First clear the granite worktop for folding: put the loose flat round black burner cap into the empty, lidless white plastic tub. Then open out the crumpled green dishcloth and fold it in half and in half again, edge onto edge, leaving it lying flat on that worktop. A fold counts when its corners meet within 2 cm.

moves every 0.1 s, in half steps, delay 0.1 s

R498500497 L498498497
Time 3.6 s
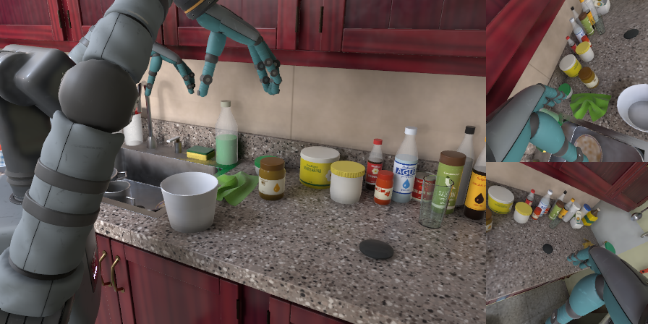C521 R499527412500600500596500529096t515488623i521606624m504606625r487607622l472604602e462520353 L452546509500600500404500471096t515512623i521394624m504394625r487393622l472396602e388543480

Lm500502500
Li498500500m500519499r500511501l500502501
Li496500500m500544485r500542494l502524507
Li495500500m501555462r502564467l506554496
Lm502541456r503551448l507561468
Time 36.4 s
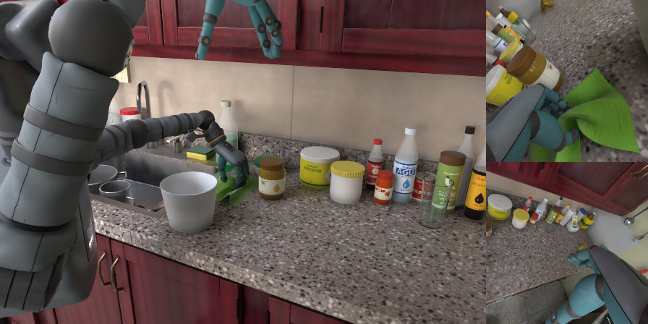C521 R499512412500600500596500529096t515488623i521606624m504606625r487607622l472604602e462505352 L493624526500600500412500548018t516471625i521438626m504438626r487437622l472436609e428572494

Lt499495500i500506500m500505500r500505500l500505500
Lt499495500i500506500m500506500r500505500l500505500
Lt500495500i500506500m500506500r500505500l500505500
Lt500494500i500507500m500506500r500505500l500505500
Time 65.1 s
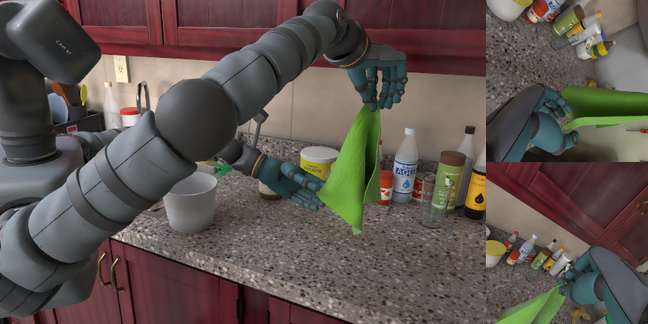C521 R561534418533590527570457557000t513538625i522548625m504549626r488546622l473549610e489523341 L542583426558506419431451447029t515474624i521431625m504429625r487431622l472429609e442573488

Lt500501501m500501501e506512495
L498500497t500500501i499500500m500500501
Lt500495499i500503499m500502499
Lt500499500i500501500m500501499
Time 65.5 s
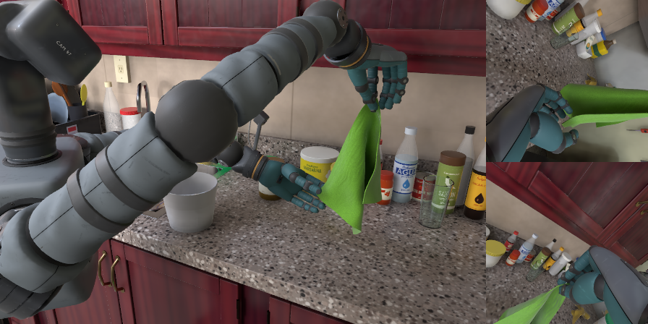C521 R561535418533590527570457557000t513538625i522548625m504549626r488546622l473549610e489523341 L542583425558506419431451447028t515474624i521432625m504431626r487432622l472430609e442575488

Lm500501500
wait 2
Lt500498500i500502500m500503500r500503500l500503500
Lt500496500i500504500m500505500r500505500l500505500
Lt500496500m500505500r500505500l500505500
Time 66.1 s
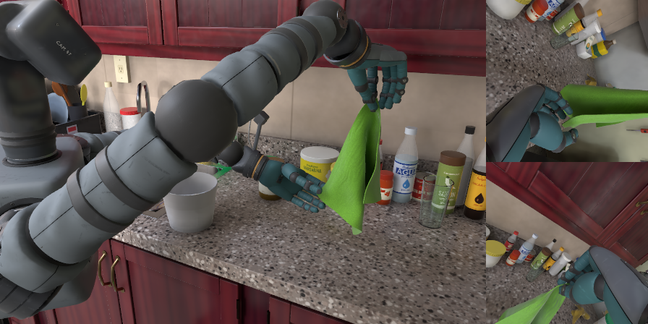C521 R561534418533590527570457557000t513538625i522548625m504549626r488546622l473549610e489523341 L543583425558506419431451447022t515471624i521434625m504435625r487435622l472432609e442575488

Lt500496500i500504500m500505500r500505500l500506500
Lt500496500i500504500m500505500r500505500l500506500
Lt500496500i500504500m500505500r500505500l501506500
Lt500496500i500504500m500505500r500505500l501506500
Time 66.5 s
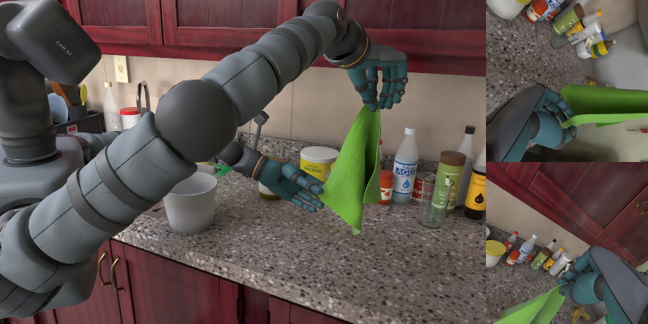C521 R561535418533590527570457557000t513538625i522548625m504549626r488546622l473549610e489523341 L542583425558506419431451447011t515466624i521439625m504441626r487441622l472439609e442575488

Lt500496500i500504500m500506500r500506500l500506500
Lt500496500i500504500m500506500r500506500l500506500
Lt500496500i500505500m500505500r500505500
Lt500496500i500505500m500506500r500506500l500506500
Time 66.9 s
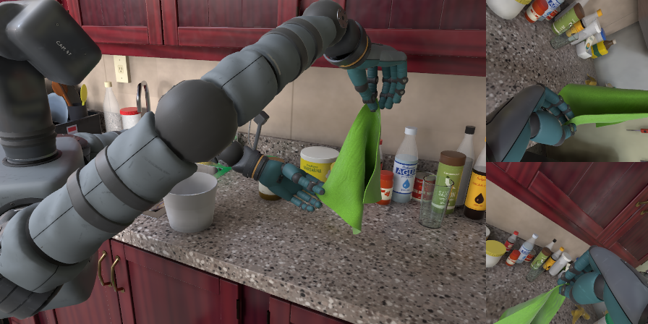C521 R561535418533590527570457557000t513538625i522548625m504549626r488546622l473549610e489523341 L542583425558506419431451447001t515462624i521444625m504448626r487448622l472446610e442575488

Lt500495500i500505500m500506499r500505500
Lt500494500i500506500m500505499
Lt500495500i500507499
Lt500495498
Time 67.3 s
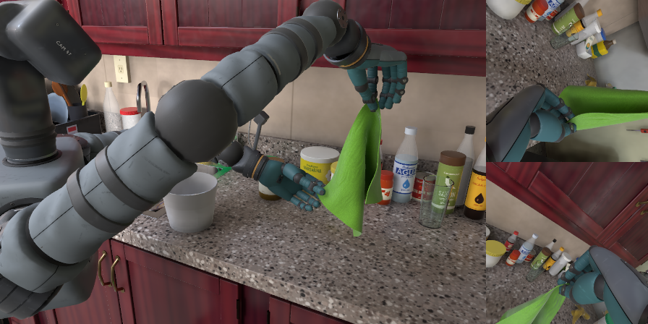C521 R561535418533590527570457557000t513538625i522548625m504549626r488546622l473549610e489523341 L542583425558506419431451447000t515463626i521446627m503450627r487453622l472451610e442575488

Lt500489497m501505498
Lt501487496i499506498m501506497
hold
hold
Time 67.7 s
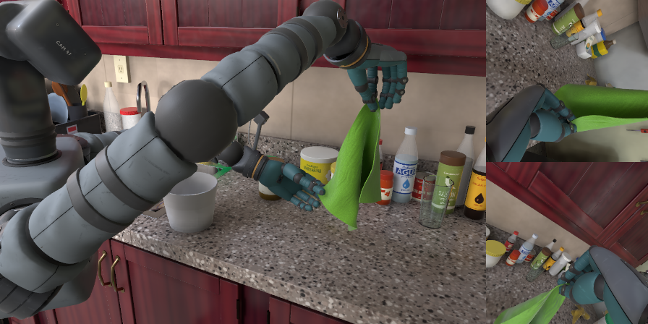C521 R561535418533590527570457557000t513538625i522548625m504549626r488546622l473549610e489523341 L542583425558506419431451447000t515464626i521448626m504450627r487453622l472451610e442575488

hold
hold
hold
hold
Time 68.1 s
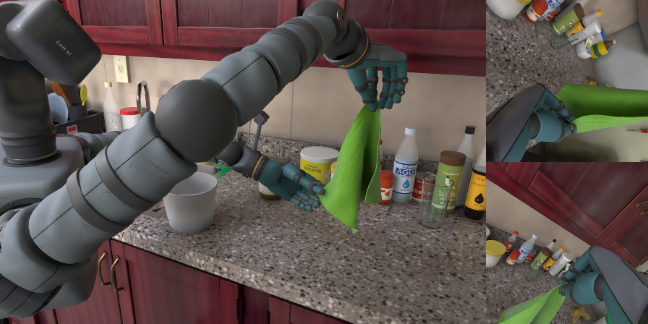C521 R561535418533590527570457557000t513538625i522548625m504549626r488546622l473549610e489523341 L542583425558506419431451447000t515464626i521448626m504450627r487453622l472451610e442575488

hold
hold
hold
hold
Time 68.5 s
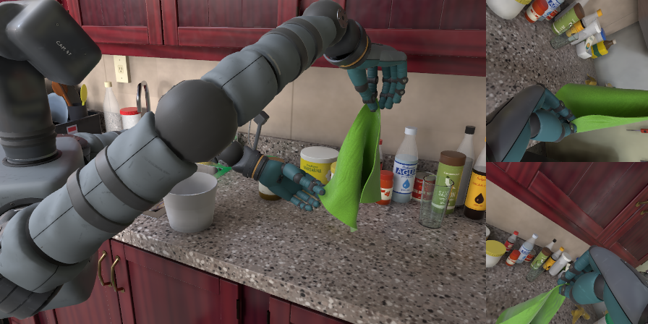C521 R561535418533590527570457557000t513538625i522548625m504549626r488546622l473549610e489523341 L542583425558506419431451447000t515464626i521448626m504450627r487453622l472451610e442575488

hold
hold
hold
hold
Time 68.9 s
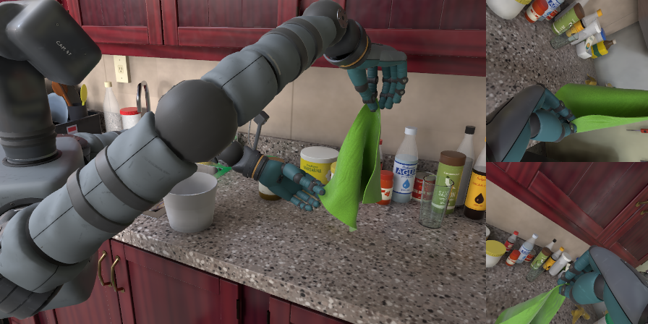C521 R561535418533590527570457557000t513538625i522548625m504549626r488546622l473549610e489523341 L542583425558506419431451447000t515464626i521448626m504450627r487453622l472451610e442575488

hold
hold
hold
hold
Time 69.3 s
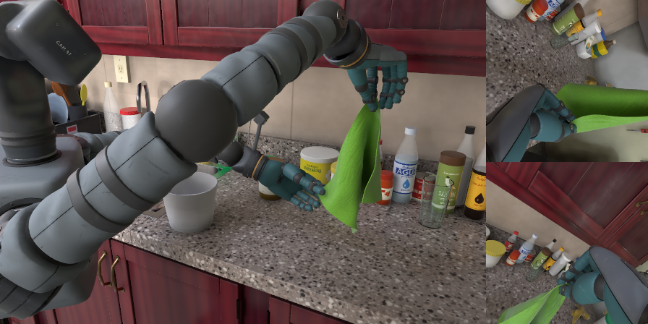C521 R561535418533590527570457557000t513538625i522548625m504549626r488546622l473549610e489523341 L542583425558506419431451447000t515464626i521448626m504450627r487453622l472451610e442575488

hold
hold
hold
hold
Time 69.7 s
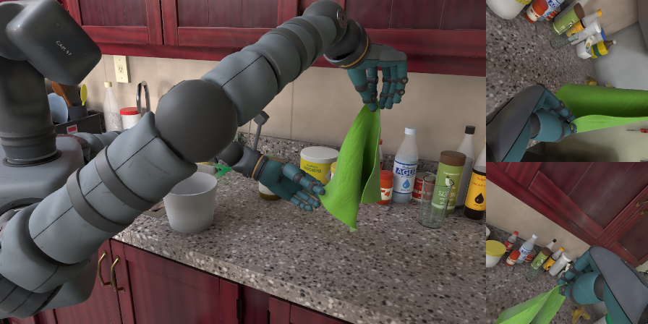C521 R561535418533590527570457557000t513538625i522548625m504549626r488546622l473549610e489523341 L542583425558506419431451447000t515464626i521448626m504450627r487453622l472451610e442575488

hold
hold
R494504492 L491496495506500501500
R490512487501498502500 L482492494512500503500
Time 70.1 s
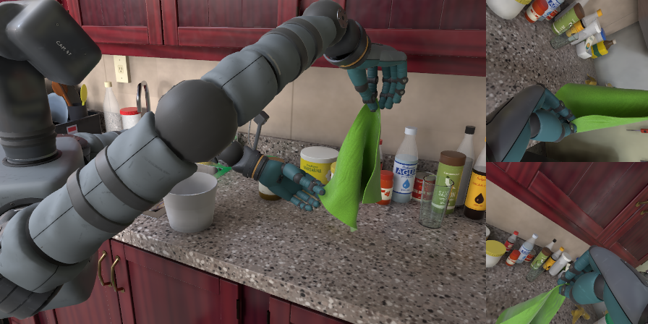C521 R561535418533590527570457558000t513538625i522548625m504549626r488546622l473549610e489523340 L541582425558508419431452446000t515464626i521448626m504450627r487453622l472451610e442574488

R485518481501498504500 L473488491522500506500
R482522476501496504500 L466486489529502508500
R481526472501496504500 L462484487532502508500
R481528472502496506500 L459484486533500510500
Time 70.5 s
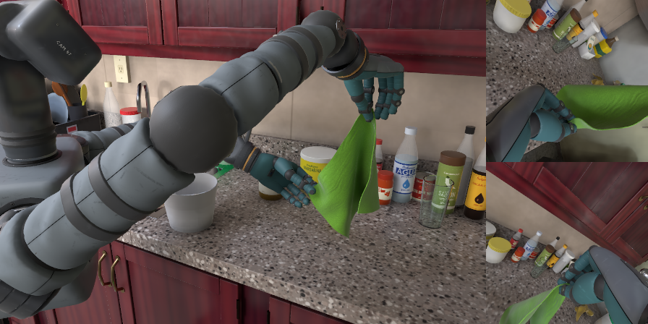C521 R557541413529591529570459559000t513538625i522548625m504549626r488546622l473549610e489524332 L534580423557529423433461436000t515464626i521448626m504450627r487453622l472451610e442568489

R481530472502494506500 L459486486536500510500
R481530472502494506500 L461484485536502510500e513454490
R481530472502496506500 L459484483535502509500
R479530473501496507500 L458484485535502509500
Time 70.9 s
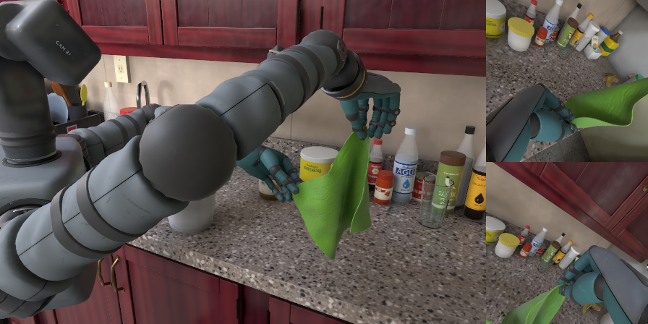C521 R554547408524592531569461561000t513539625i522548625m504549626r488546622l473549610e489527323 L526578421554550432435473429000t515464626i521448626m504450627r487453622l472451610e443558487

R479528473499494506500 L459484486535502509500
R480528475501494504500 L461484485535502509500
R480530475502496506500 L461486485535500509500
R481530472502496506500 L459486483534500511500
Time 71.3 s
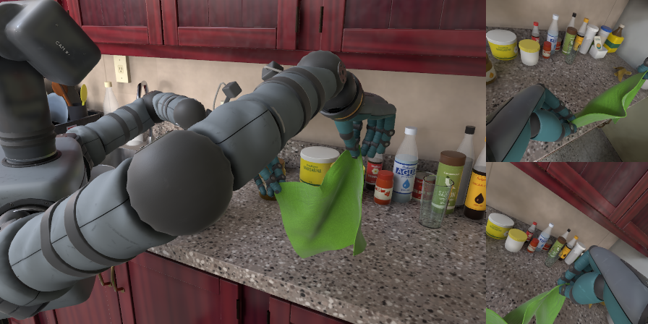C521 R550554402518593533568464563000t513539625i522548625m504549626r488546622l473549610e488530316 L516576418548572450436490424000t515464626i521449626m504450627r487453622l472451610e447549483

R481530472502494506500 L459486483534502511500
R480530475501494507500 L459484483535502509500e517450464
R479530476499496506500 L459486486535500509500
R479528476501496504500 L459486486536500510500
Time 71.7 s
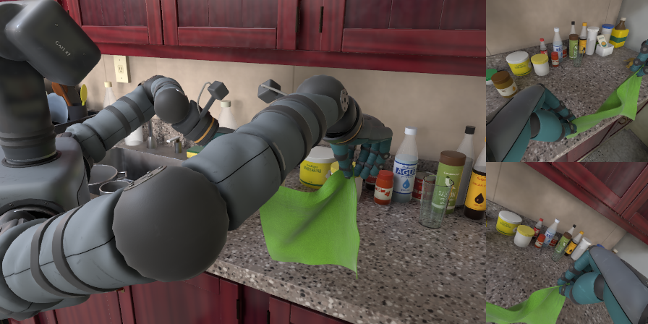C521 R546561396513593534568466566000t513539625i522548625m504549626r488546622l473549610e487534308 L507573416542586472436506423000t515464626i521449626m504450627r487453622l472451610e451538475

R480528475502494506500 L461486485536502510500
R480528475502494506500e492518476 L461486485535502509500e505448451
R482528476501496504500 L462488487532500508500e494442449
R481524479501496504500 L463490488529500508500e489446450
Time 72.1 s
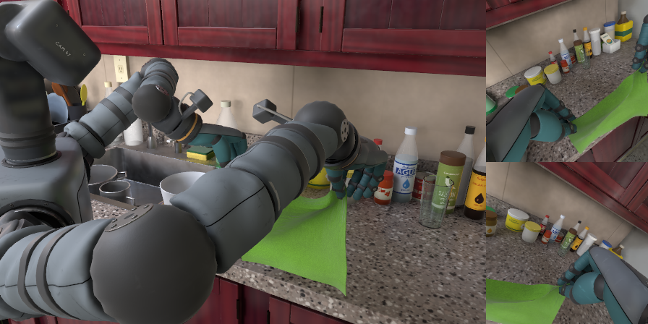C521 R542567390508593536566468568000t513539625i522548625m504549626r488546622l473549610e485539302 L499571414536593495435521427000t515464626i521449626m504450627r487453622l472451610e452527464

R485518484501496504500 L470492491523502507500e491460462
R490512490500498503500 L481494495516502505500e492472473
R493508498 L490498500507500502500
hold
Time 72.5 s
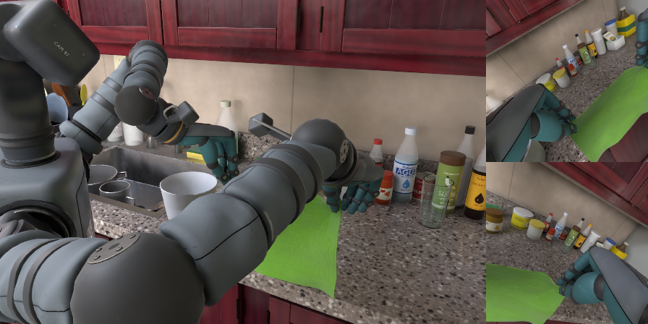C521 R540570388506593536566469568000t513539625i522548625m504549626r488546622l473549610e484541299 L496570413533594504433526430000t515464626i521449626m504450627r487453622l472451610e451520458

hold
hold
hold
hold
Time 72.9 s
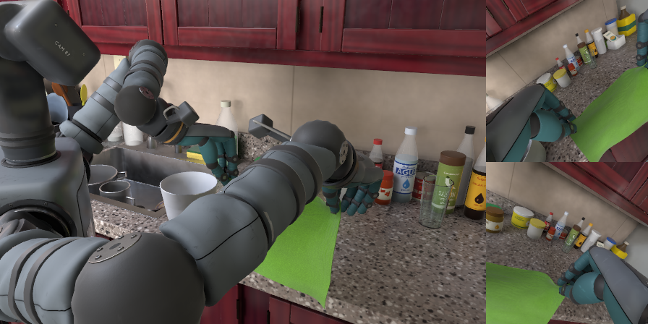C521 R540570388506593536566469568000t513539625i522548625m504549626r488546622l473549610e484541299 L496570413533594504433526430000t515464626i521449626m504450627r487453622l472451610e451520458

R497498502 L496500501
R496498505 L495500504
hold
R497498502
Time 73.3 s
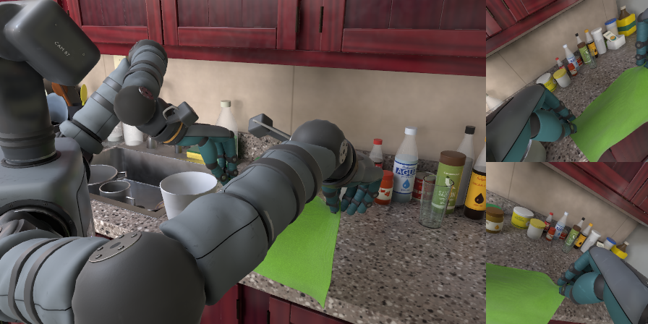C521 R540570389506593536566469568000t513539625i522548625m504549626r488546622l473549610e484541300 L496570413533594504433526430000t515464626i521449626m504450627r487453622l472451610e450520458

hold
hold
hold
hold
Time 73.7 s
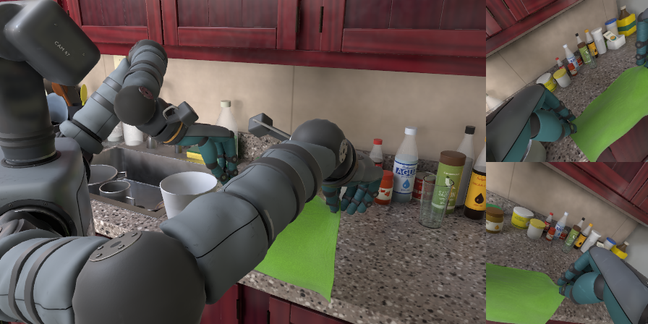C521 R540570389506593536566469568000t513539625i522548625m504549626r488546622l473549610e484541300 L496570413533594504433526430000t515464626i521449626m504450627r487453622l472451610e450520458

hold
hold
hold
hold
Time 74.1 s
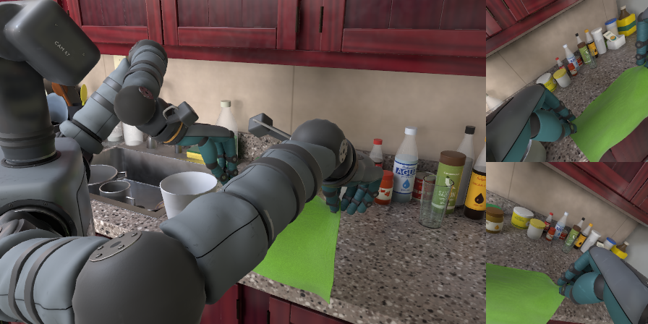C521 R540570389506593536566469568000t513539625i522548625m504549626r488546622l473549610e484541300 L496570413533594504433526430000t515464626i521449626m504450627r487453622l472451610e450520458

hold
hold
hold
hold
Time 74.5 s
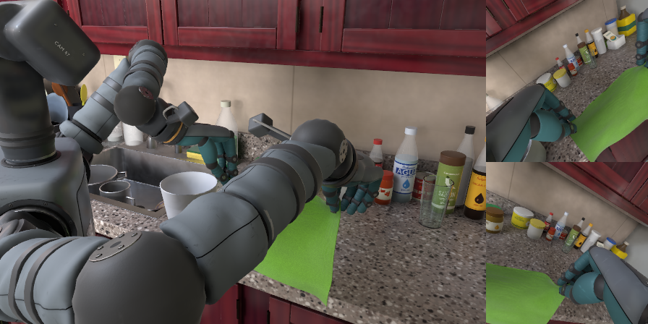C521 R540570389506593536566469568000t513539625i522548625m504549626r488546622l473549610e484541300 L496570413533594504433526430000t515464626i521449626m504450627r487453622l472451610e450520458

hold
R497518502 L496518501e499496496
R497540502 L496540501e500494490
R498564501 L497566502e517508487
